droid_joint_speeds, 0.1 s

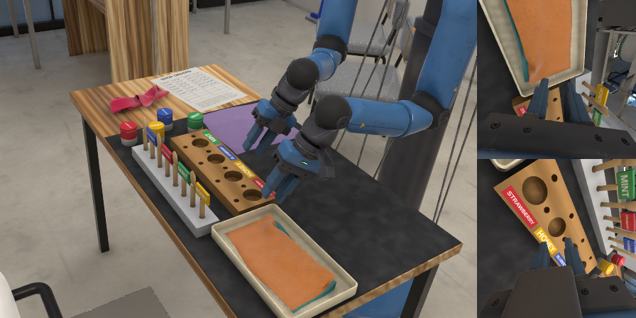R joints -44 10 96 -23 -90 -38, 481 49 113, 46 -10 -88, 86 -18 47, 27. L joints 7 -1 110 9 -82 -108, 522 235 113, 47 -10 -88, 86 -18 48, 27. Torso joints 666. Base. Camera 992 987 790, -37 -74 -56, -91 41 6

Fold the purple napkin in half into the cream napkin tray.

[0.10, -0.13, 0.18, 0.11, -0.01, -0.18, 0.71, -0.16, -0.06, 0.08, -0.12, -0.05, 0.20, 0.71, 0.000, 0.000, 0.000, 0.00]
